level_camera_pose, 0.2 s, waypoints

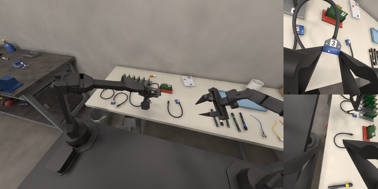R 302 454 350, -54 80 27, -8 -36 93, 54. L 95 541 538, 50 74 46, 85 -33 -41, 34. Camera 659, 0 71 71, 100 0 0
R576613337446580527492464593054 L524635385550574546585467459034

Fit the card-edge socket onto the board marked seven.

R574612339449581530486458589054 L524630384561566544579457455024
